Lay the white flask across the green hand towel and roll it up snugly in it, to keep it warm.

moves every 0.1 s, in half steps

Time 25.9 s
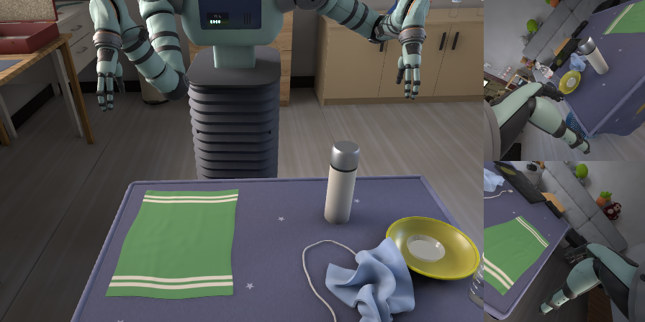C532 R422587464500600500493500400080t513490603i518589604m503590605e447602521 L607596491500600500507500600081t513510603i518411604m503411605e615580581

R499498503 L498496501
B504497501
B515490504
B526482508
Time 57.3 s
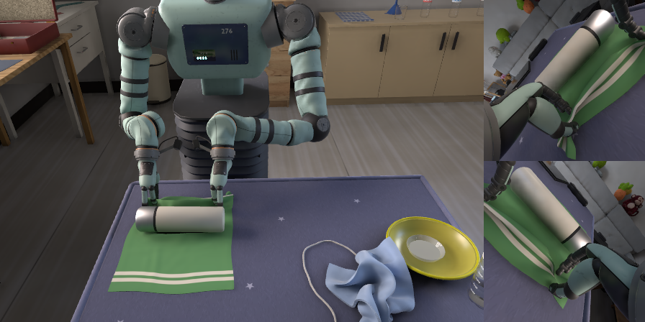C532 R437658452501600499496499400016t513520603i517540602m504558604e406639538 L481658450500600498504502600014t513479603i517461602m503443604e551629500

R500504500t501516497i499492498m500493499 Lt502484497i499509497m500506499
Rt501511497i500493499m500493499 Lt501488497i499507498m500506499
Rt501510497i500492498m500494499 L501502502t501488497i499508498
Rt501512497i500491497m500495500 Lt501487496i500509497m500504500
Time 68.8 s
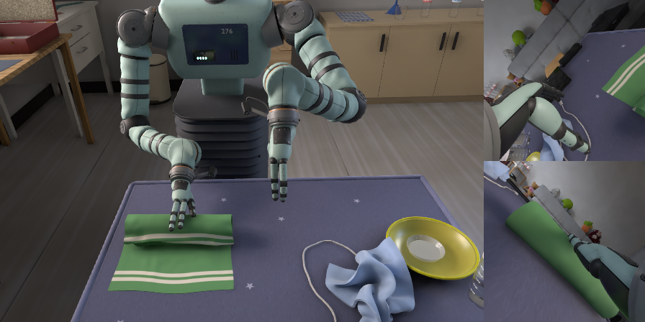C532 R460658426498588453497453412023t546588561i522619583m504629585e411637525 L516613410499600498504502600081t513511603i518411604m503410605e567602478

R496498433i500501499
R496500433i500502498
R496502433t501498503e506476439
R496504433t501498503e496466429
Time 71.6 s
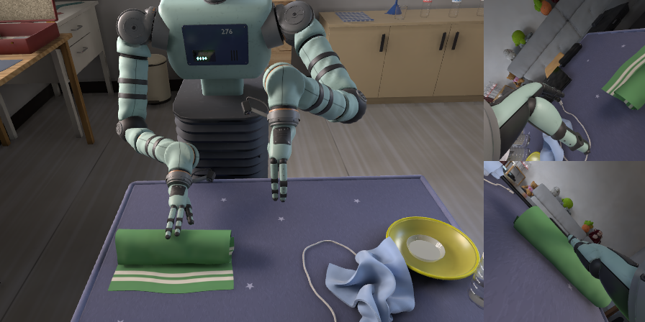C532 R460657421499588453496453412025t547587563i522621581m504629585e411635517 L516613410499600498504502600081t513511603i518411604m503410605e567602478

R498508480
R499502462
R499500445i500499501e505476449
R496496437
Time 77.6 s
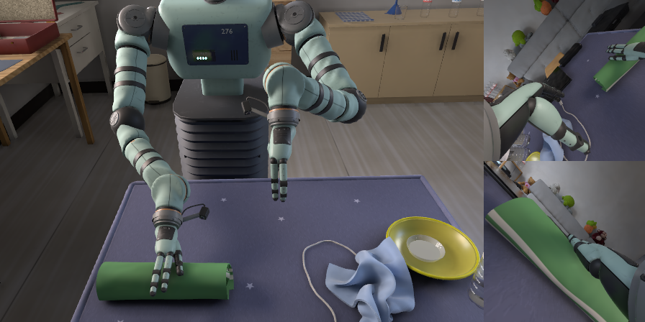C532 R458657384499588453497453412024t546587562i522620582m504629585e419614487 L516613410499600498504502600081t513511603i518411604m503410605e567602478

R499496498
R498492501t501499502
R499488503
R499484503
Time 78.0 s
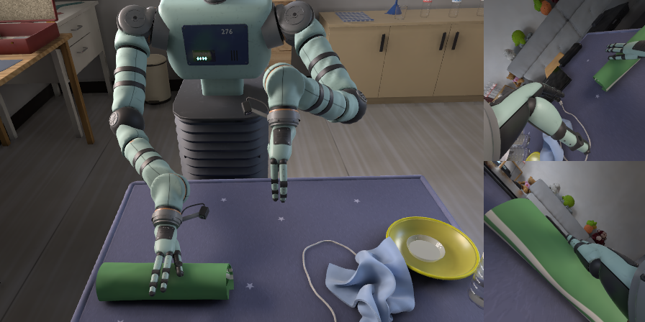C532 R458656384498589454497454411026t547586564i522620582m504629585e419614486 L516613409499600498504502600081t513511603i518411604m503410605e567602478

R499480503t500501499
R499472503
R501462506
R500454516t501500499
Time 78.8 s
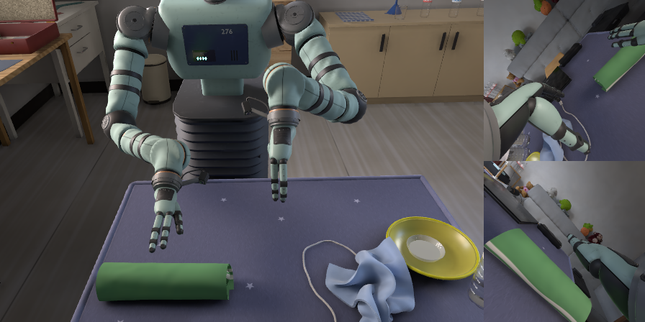C532 R459638397499588453497453412025t547587562i522620582m504629585e411619492 L516613410499600498504502600081t513511603i518411604m503410605e567602478

R503442590e484532541
R503442590e494532542
R502444589e502528540
R503452577e507522533
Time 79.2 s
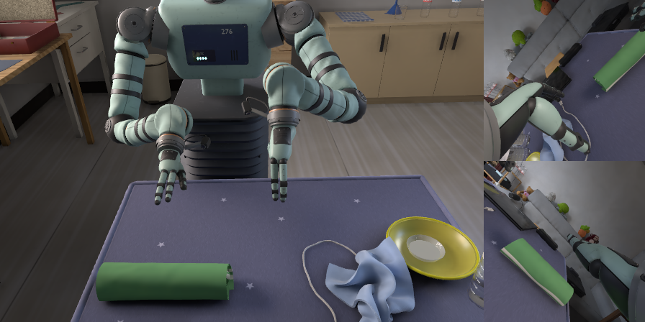C532 R459626416499588453497453412025t547587562i522620582m504629585e409626502 L516613410499600498504502600081t513511603i518411604m503410605e567602478

R502462559
R501478534
hold
hold
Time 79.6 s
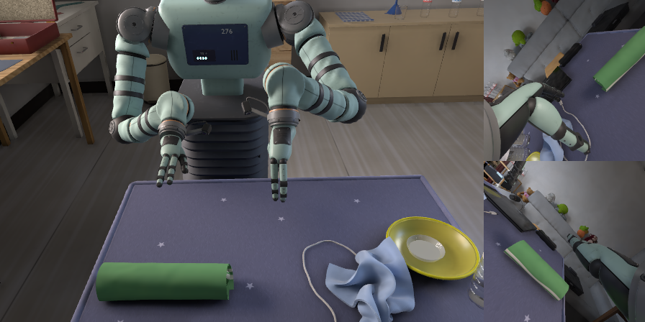C532 R459622422499589453497453412025t547587562i522620582m504629585e410629506 L516613410499600498504502600081t513511603i518411604m503410605e567602478

hold
hold
hold
hold
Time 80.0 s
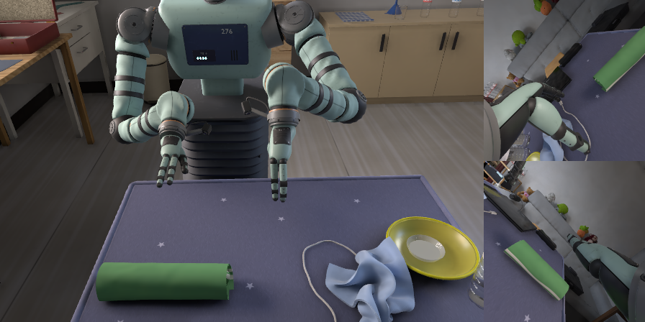C532 R459622422498589454497454411025t547587562i522620582m504629585e410629506 L515613410499600498504502600081t513511603i518411604m503410605e567602478

hold
hold
hold
hold
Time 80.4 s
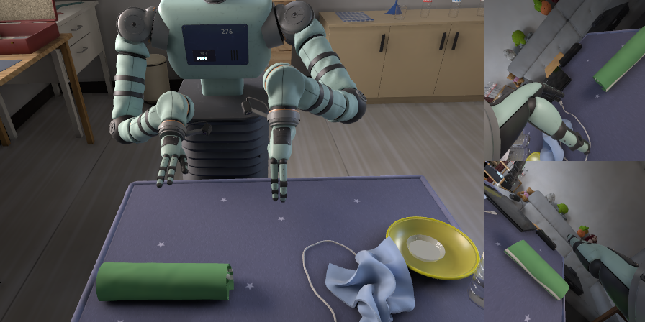C532 R459623422498589454497454411025t547587562i522620582m504629585e410629506 L516613410499600498504502600081t513511603i518411604m503410605e567602478

done
